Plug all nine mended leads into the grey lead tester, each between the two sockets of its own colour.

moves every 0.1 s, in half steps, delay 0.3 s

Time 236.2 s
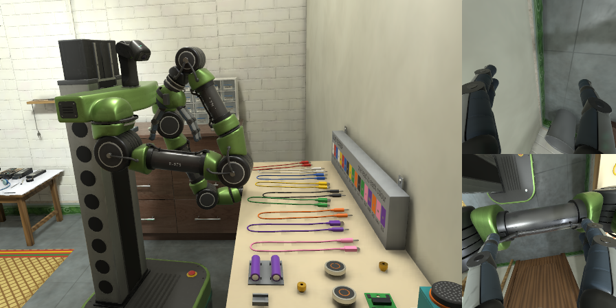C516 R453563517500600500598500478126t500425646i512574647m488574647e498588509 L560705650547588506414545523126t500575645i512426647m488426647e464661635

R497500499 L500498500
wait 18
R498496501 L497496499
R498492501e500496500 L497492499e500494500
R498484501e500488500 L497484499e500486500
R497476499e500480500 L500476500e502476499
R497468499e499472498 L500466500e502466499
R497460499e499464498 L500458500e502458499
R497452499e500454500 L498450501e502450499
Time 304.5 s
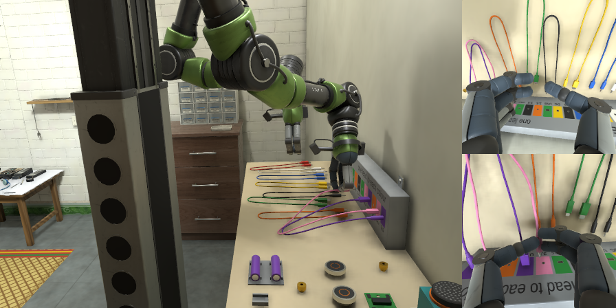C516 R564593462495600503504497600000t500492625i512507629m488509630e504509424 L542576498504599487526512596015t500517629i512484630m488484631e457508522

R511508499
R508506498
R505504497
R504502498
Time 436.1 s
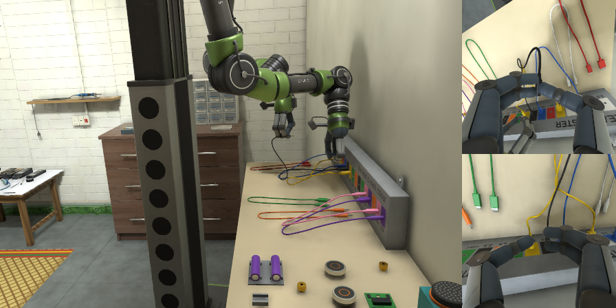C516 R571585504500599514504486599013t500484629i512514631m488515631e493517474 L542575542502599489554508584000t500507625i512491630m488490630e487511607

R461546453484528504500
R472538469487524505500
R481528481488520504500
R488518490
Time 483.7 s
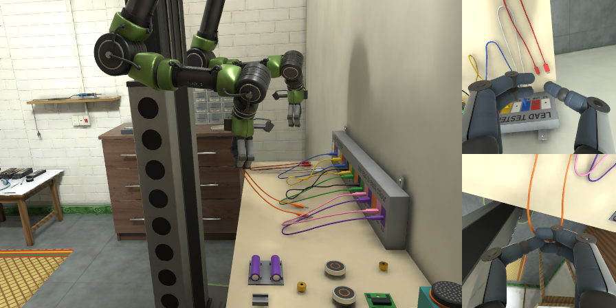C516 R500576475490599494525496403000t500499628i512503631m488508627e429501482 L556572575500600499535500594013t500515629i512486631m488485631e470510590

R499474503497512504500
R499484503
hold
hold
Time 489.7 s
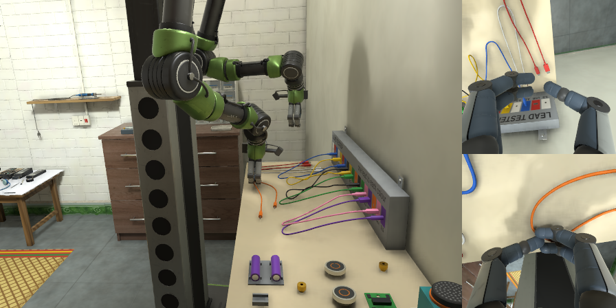C516 R514608526496600500482500402000t500499628i512503631m488508627e465514447 L557572575500600499535500594013t500515629i512486631m488485631e470510590

R491504466500490496500
R492502472500492496500
R494502480
R496500488
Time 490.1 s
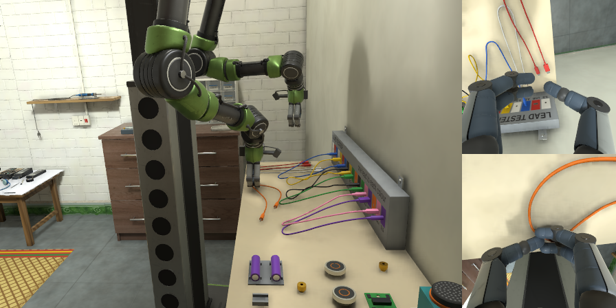C516 R513608520498600500486500401000t500499628i512503631m488508627e462513444 L557572575500600499535500594013t500515629i512486631m488485631e470510590

hold
hold
hold
hold
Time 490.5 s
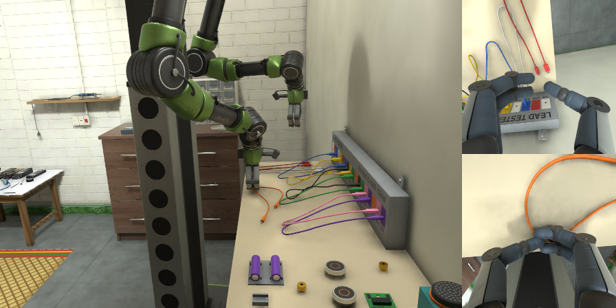C516 R512608517500600500490500401000t500499628i512503631m488508627e459512443 L557572575500600499535500594013t500515629i512486631m488485631e470510590

hold
R500500500
hold
hold
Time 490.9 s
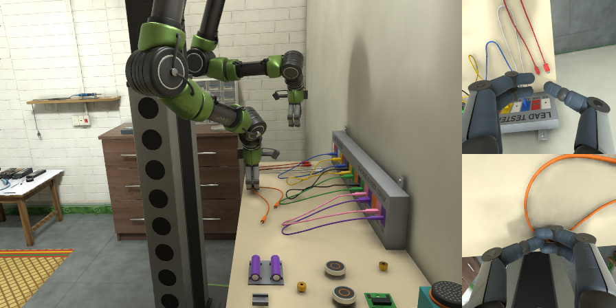C516 R512608516500600500490500401000t500499628i512503631m488508627e459512443 L557572575500600499535500594013t500515629i512486631m488485631e470510590

Rm500498499
Rt500507494i500491494m500499500
Rt500496499i500501498m500504502
Rt500486501i500511499m500508503
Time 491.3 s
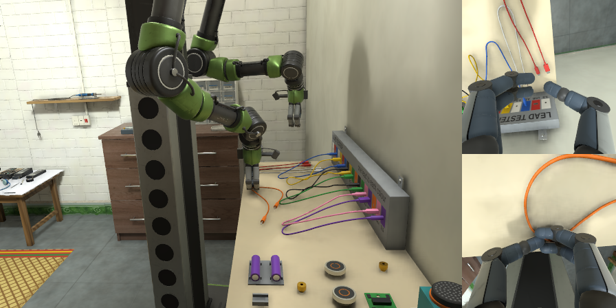C516 R512608516500600500490500401000t500499628i512503631m488508627e459512443 L557572575500600499535500594013t500515629i512486631m488485631e470510590

Rt500484502i500514500m500508503
Rt500486502i500513501
Rt500494501i500507501
hold
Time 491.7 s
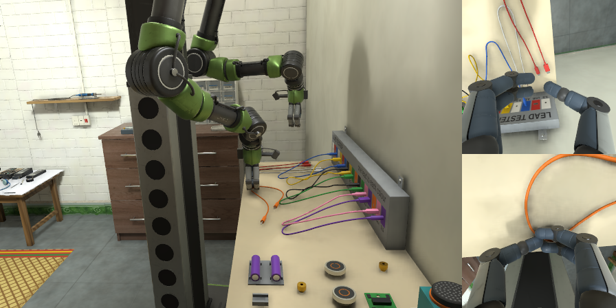C516 R512608516500600500490500401000t500495627i512505630m488511628e459512443 L557572575500600499535500594013t500515629i512486631m488485631e470510590

Ri500501500
Ri500499500
Ri500499500
hold
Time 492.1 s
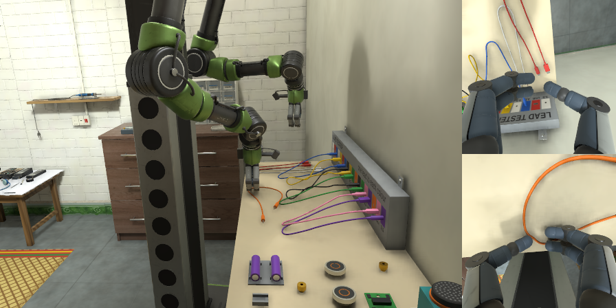C516 R512608516500600500490500401017t500482629i512517631m488516630e459512443 L557572575500600499535500594013t500515629i512486631m488485631e470510590

hold
hold
R500498500
R500494500
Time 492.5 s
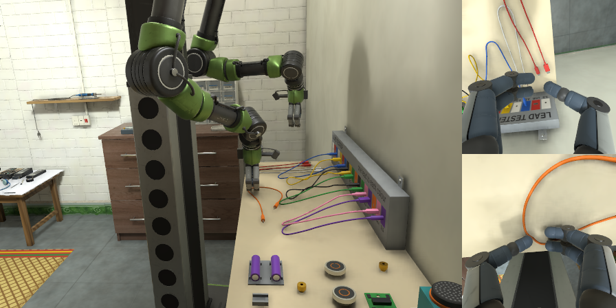C516 R512608516500600500490500401017t500482629i512516631m488516630e459512443 L557572575500600499535500594013t500515629i512486631m488485631e470510590

R500486500
R500478500
R500470500
R499462494498492501500
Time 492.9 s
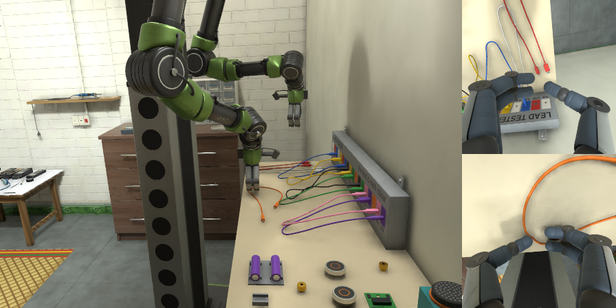C516 R512608516500600500490500401017t500482629i512516631m488516630e459511443 L557572575500600499535500594013t500515629i512486631m488485631e470510590

R501456486498482501500
R503444471496468500500
R503432455494456501500
R503418437491444500500
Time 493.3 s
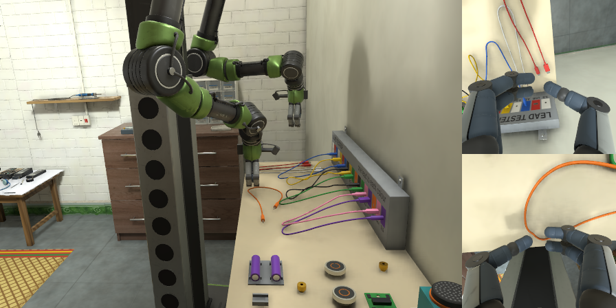C516 R512603516500600500492500400017t500482629i512516631m488516630e457511442 L557572575500600499535500594013t500515629i512486631m488485631e470510590

R503412419490434498500
R501422400489424497500
R501442386488416495500
R500468376487412493500
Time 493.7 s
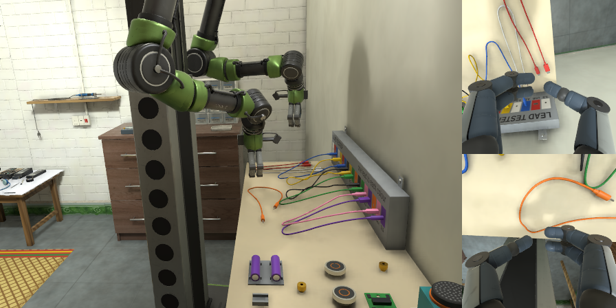C516 R513594510500600497511497401017t500482629i512516631m488516630e451509443 L557572575500600499535500594013t500515629i512486631m488485631e470510590

R499486374487410493500
R499504374490412494500
R499518378493414495500
R501536386495418498500
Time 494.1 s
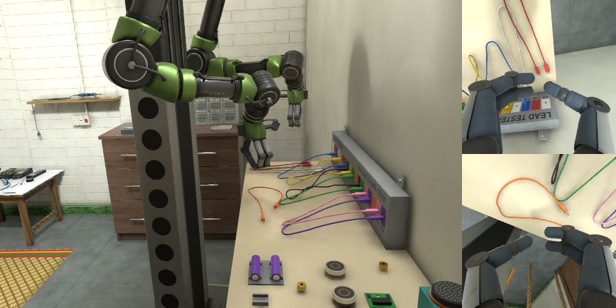C516 R513584494506600493551491414017t500482629i512516631m488516630e441507453 L556572575500600499535500594013t500515629i512486631m488485631e470510590

R503548399496424502500
R504554417497434506500
R504552435497444508500
R503546453498454510500
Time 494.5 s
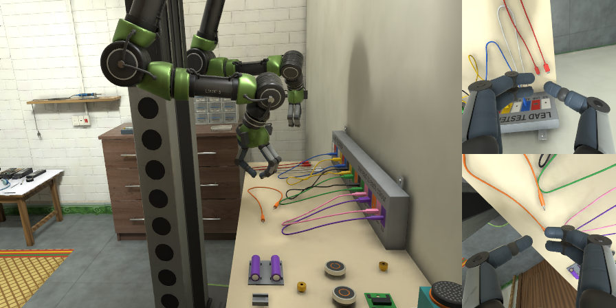C516 R514586475514599494583485447017t500482629i512516631m488516630e438507468 L556572575500600499535500594013t500515629i512486631m488485631e470510590

R503536467499466507500
R503524480498478505500
hold
R500506496
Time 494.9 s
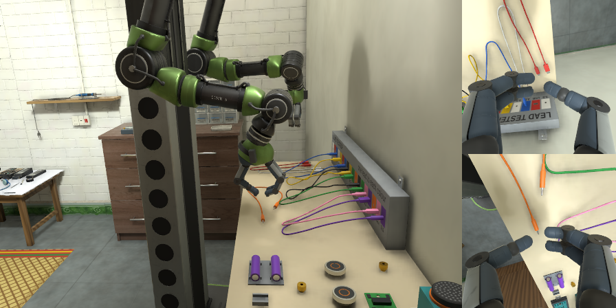C516 R515594463512599498596487477017t500482629i512516631m488516630e444510476 L557572575500600499535500594013t500515629i512486631m488485631e470510590

hold
hold
hold
R500506504501496502500
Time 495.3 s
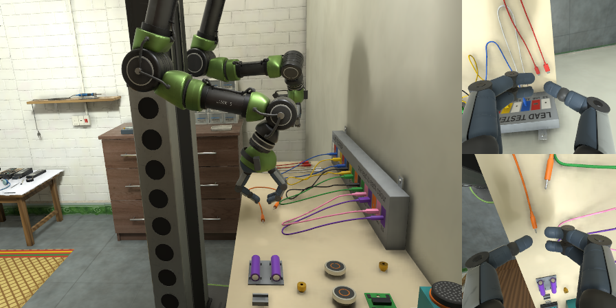C516 R515597461510599499598490486017t500482629i512516631m488516630e447511476 L557572575500600499535500594013t500515629i512486631m488485631e470510590

R498512510501492506500
R497522515501488511500
R496532518502486512500
R496542518501488511500
R499548514500490509500
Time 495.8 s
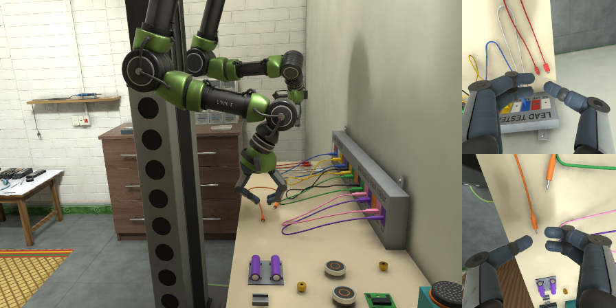C516 R515598462509600499599491488017t500482629i512516631m488516630e448512474 L556572575500600499535500594013t500515629i512486631m488485631e470510590

R498548510
R498544505
R499536503
R498528501
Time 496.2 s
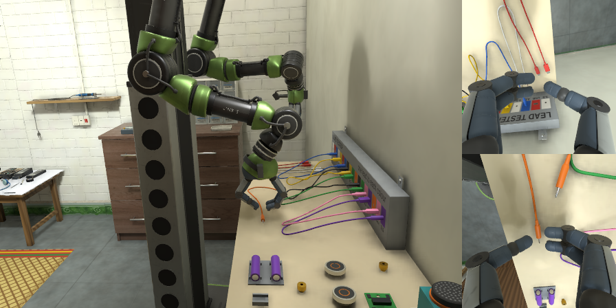C516 R514604464503600500600497495017t500482629i512516631m488516630e453513471 L557572575500600499535500594013t500515629i512486631m488485631e470510590

hold
R500508500
hold
Rt500499502
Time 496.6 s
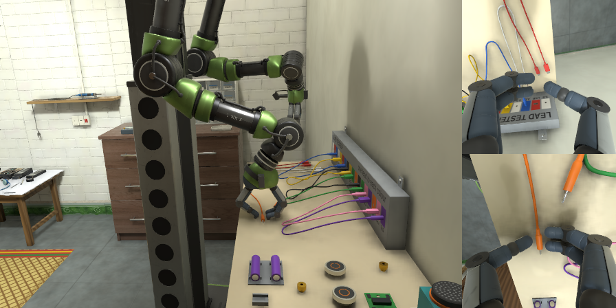C516 R514610465502600500600498496017t500482629i512516631m488516630e455514471 L557572575500600499535500594013t500515629i512486631m488485631e470510590

hold
Rt500499503
Rt500502502i500496500m500496500
R502506499501500497500t500503502i500495500
R502508499501500493500t500503501i500495500m500495500
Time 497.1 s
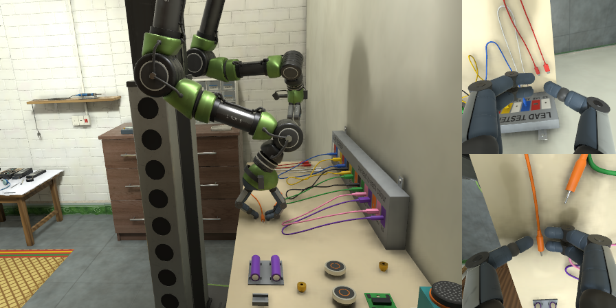C516 R514610465501600500600498496016t500483628i512516631m488516630e455514471 L556572575500600499535500594013t500515629i512486631m488485631e470510590

R502508499500500487500t500503501i500495500m500495500
R502510499499500478500t500503501i500495500m500495500
R502510499498500471500t500503502i500495500m500495500
R500512500499500469500t500498502i500499500m500499500
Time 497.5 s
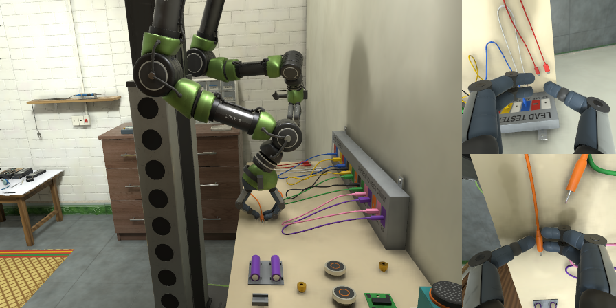C516 R514610465504600500600496496007t500487628i512511631m488511630e454514471 L556572575500600499535500594013t500515629i512486631m488485631e470510590

R500512500499500476500t500506497i500493496m500493496
R502512499t500514491i500486491m500486491
Rt500519487i500482488m500481488
Rt500517488m500482489
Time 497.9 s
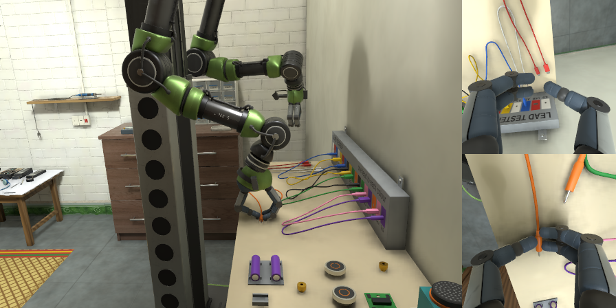C516 R514610465516599499599484496003t500489626i512509631m488510631e448512472 L556572575500600499535500594013t500515629i512486631m488485631e470510590

Rt500515490
Rt500516489
R500506500
R500500500
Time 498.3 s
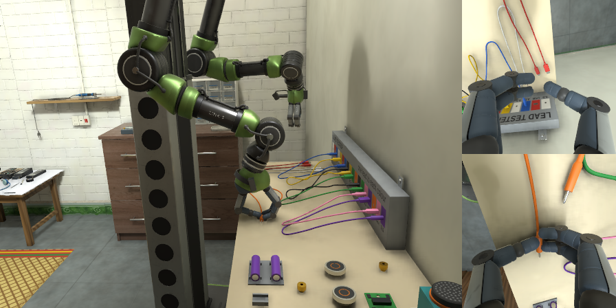C516 R514611465521598499598479496000t500492624i512508629m488509630e445511472 L556572575500600499535500594013t500515629i512486631m488485631e470510590

R500492500
R500486500
R500478500500500504500
R502470499501500506500
R502464499500500509500
R502468499
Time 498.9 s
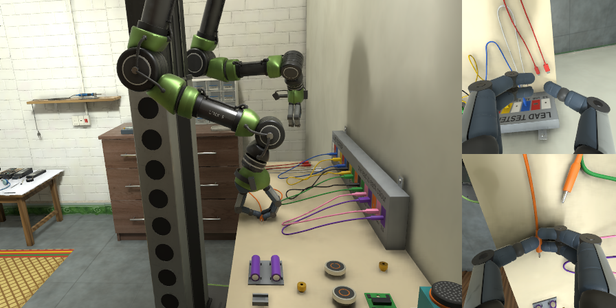C516 R514610465521598499598479496000t500491625i512507629m488508630e445510472 L557572575500600499535500594013t500515629i512486631m488485631e470510590

R500476500500500504500
R500486500
hold
hold
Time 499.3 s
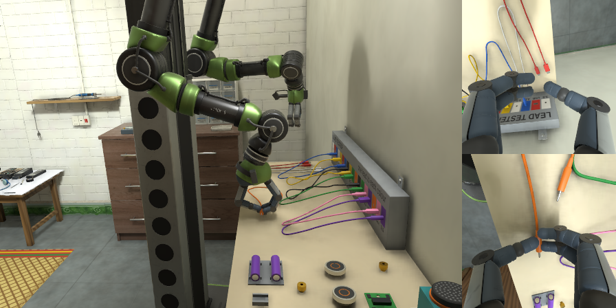C516 R514605465517599499598483496000t500491625i512507629m488508630e445510472 L556572575500600499535500594013t500515629i512486631m488485631e470510590

hold
hold
R504492503499494498500
R512480505498486496500 L497500499
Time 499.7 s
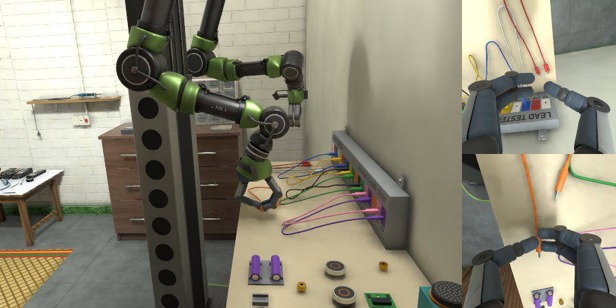C516 R514603465516599499599484496000t500491625i512507629m488508630e445510472 L556572575500600499535500594013t500515629i512486631m488485631e470510590

R520466508499474494500 L496498497500502500500
R529452512500464491500 L495498496
R540434515500452487500 L494496494
R551422520501442484500 L494496492500504500500
R565414524502430483500 L493496490
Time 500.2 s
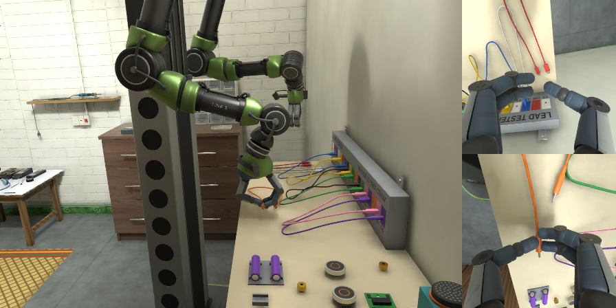C516 R516601465518598500598482502000t500491625i512507629m488508630e444510471 L556572575500600499535500594013t500515629i512486631m488485631e470510590

R577418530503422485500 L490496489500504500500
R588438535503416489500 L489496488500504500500
R598460541504414491500 L489496488500504500500
R607480548503414496500 L489496488500506500500
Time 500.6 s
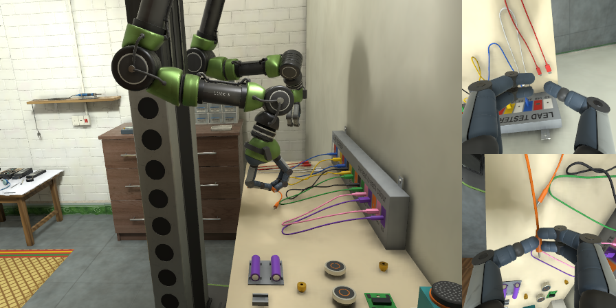C516 R523590468524597506592475530000t500491625i512507629m488508630e443510467 L555571574500600500537500593013t500515629i512486631m488485631e470510592

R611494552503414501500 L489496488
R615506555499416507500 L488496486501506502500
R613518556497420508500 L488496486
R603534554494428510500 L489496488500504500500
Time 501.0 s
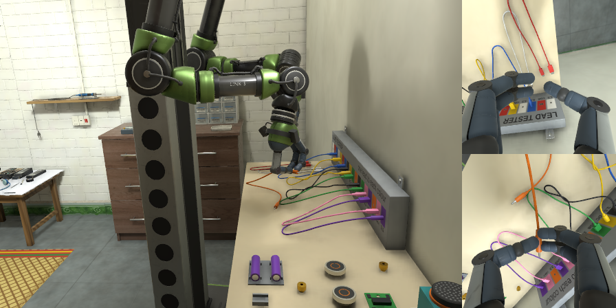C516 R540582476522595521564470570000t500491625i512507629m488508630e457515465 L554571571500600500539500592013t500515629i512486631m488485631e470509595

R591548547494438510500 L490496489500504500500
R572554537494450510500 L491496491
R557550526495458507500 L492496493
R542540516496468505500 L494496494500502500500
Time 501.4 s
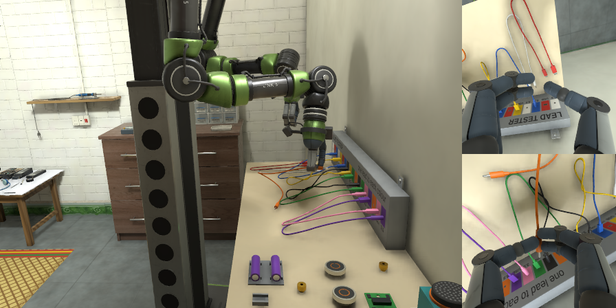C516 R555584483509596526535472590000t500491625i512507629m488508630e472518466 L552570570500600500541500591013t500515629i512486631m488485631e470509597

R531530511496476502500 L495496496
R522520504 L495498496
R517514502498494501500 L496498497
R513508500
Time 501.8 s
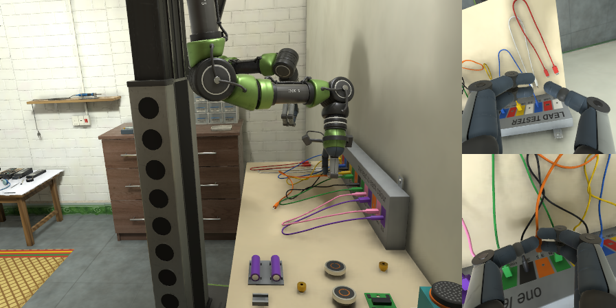C516 R565592489498597524512476596000t500491625i512507629m488508630e487518470 L551570568500600500542500591013t500515629i512486631m488485631e471509598

R509506500
hold
R502502499
hold
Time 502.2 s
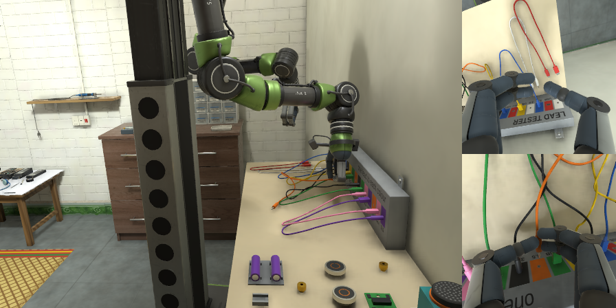C516 R569595489495597523507478597000t500491625i512507629m488508630e492518471 L551569568500600500543500590013t500515629i512486631m488485631e471509599

hold
hold
hold
hold
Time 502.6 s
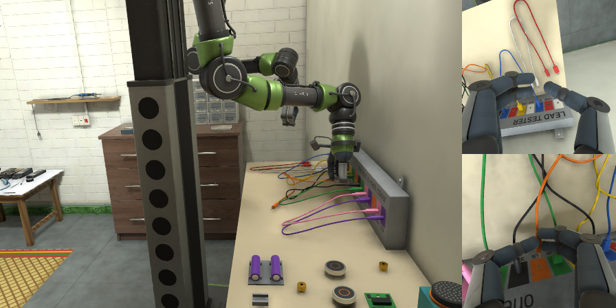C516 R569596489495597523507478597000t500491625i512507629m488508630e492518471 L551569568500600500543500590013t500515629i512486631m488485631e471509599

hold
L497498499
hold
hold
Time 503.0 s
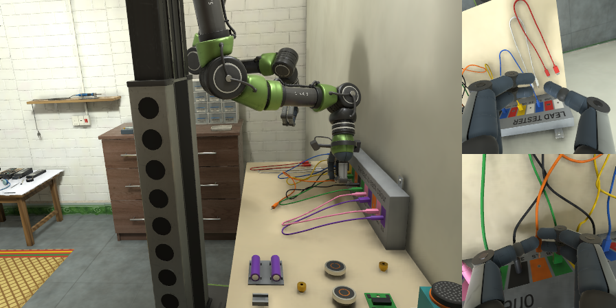C516 R570596489495597523507478597000t500491625i512507629m488508630e492518471 L551569568500600500543500590013t500515629i512486631m488485631e471509599

R499498498
R505498497 L497500499
R513498495
R518498495501498502500
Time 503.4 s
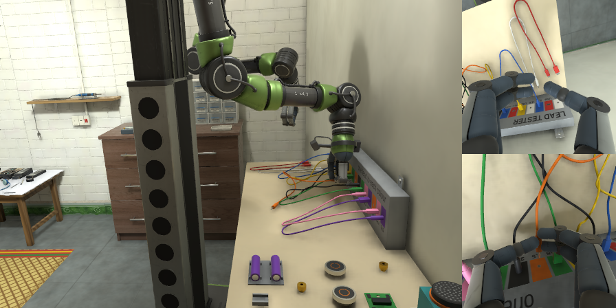C516 R570596489495597523507478597000t500491625i512507629m488508630e492518471 L551569568500600500543500590013t500515629i512486631m488485631e471509599

R520498496
R519498497
R516500496
R516500496
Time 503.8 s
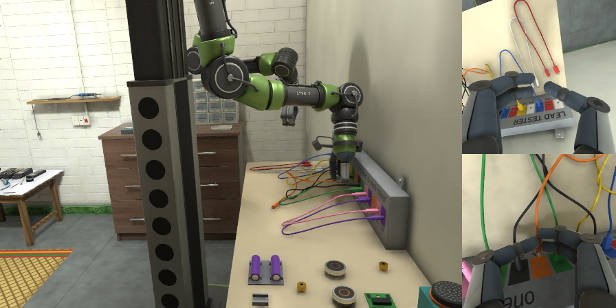C516 R571596489495597523507478597000t500491625i512507629m488508630e494517472 L551569568500600500543500590013t500515629i512486631m488485631e471509599

R514500497
hold
hold
hold
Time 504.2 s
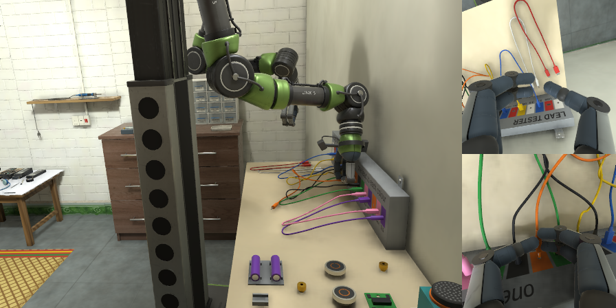C516 R574596488494597523506477597000t500491625i512507629m488508630e497517472 L551569568500600500543500590013t500515629i512486631m488485631e471509599

hold
R506498499
R511498499
R518498500497500499500
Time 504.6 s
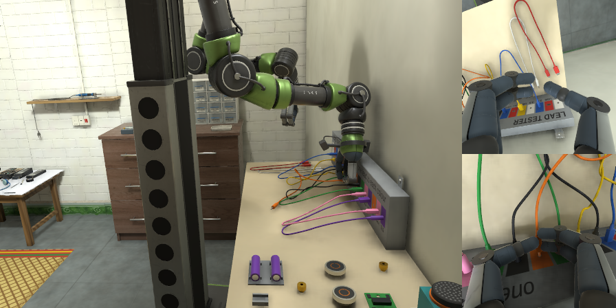C516 R575596488494597523506477597000t500491625i512507629m488508630e498517472 L551569568500600500543500590013t500515629i512486631m488485631e471509599

R524498499
R529496498497500499500
R531496499497500499500
R534496500
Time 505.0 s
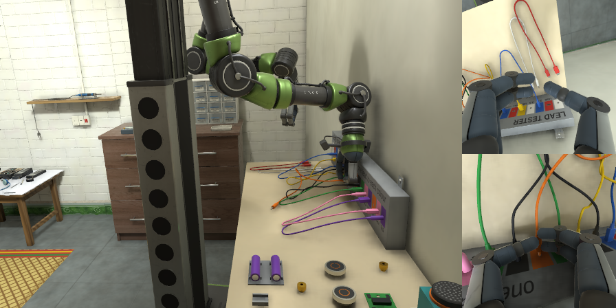C516 R576596488494597523506478597000t500491625i512507629m488508630e500516473 L550569568500600500543500590013t500515629i512486631m488485631e471509599

R537496501
R534496500499500498500
R533496498
R530498498
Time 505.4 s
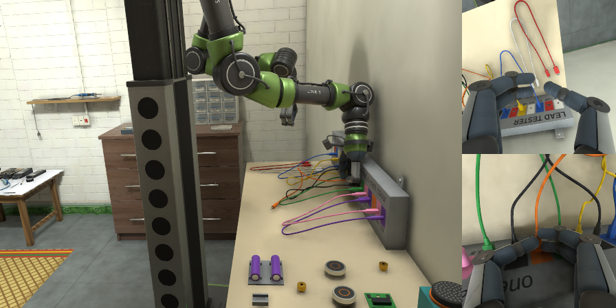C516 R577596488494597521506479598000t500491625i512506629m488508630e501516473 L550569568500600500543500590013t500515629i512486631m488485631e471509599

R529498496
R526498498
R521498498
hold
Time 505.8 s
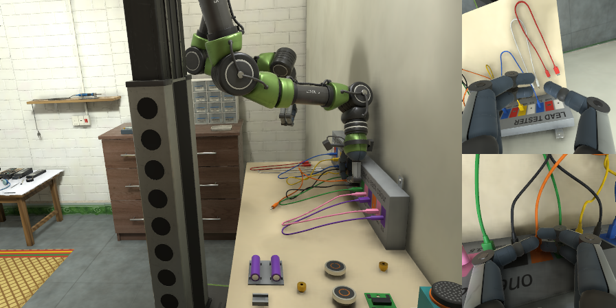C516 R578596488495598521504479598000t500491625i512506629m488508630e501516473 L550569568500600500543500590013t500515629i512486631m488485631e471509599

R521498500
hold
R522498499
hold
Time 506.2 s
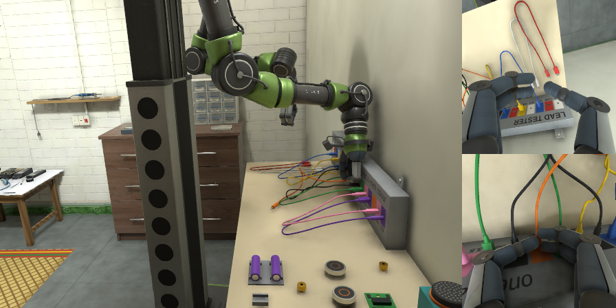C516 R578596488496598521504479598000t500491625i512507629m488508630e501516473 L550569568500600500543500590013t500515629i512486631m488485631e471509599

hold
Rt500517487i500484489
Rt500514490i500487491m500486490
Rt500505498i500496497m500495496
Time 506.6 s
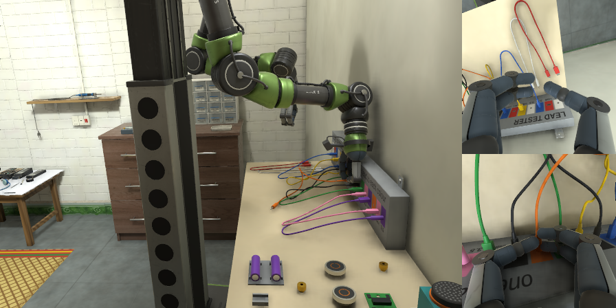C516 R578596488496598521504479598000t500491625i512506629m488508630e501516473 L550569568500600500543500590013t500515629i512486631m488485631e471509599

Rt500496503i500506501m500504500
Rt500493504i500508501m500506500
Rt500492505i500508501m500506500
Rt500491505m500506500
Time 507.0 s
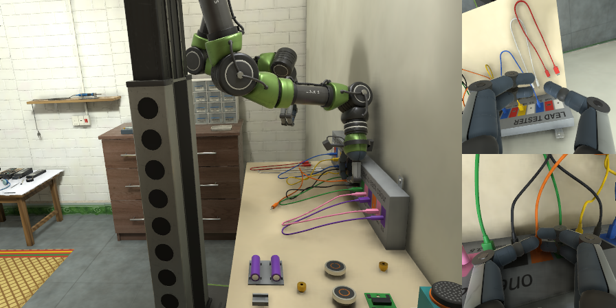C516 R578596488496598521504479598000t500491626i512507630m488509630e501516473 L550569568500600500543500590013t500515629i512486631m488485631e471509599

Rt500491505i500502500
Rt500490505m500506501
R510500502i500499500
R499498503t500490505
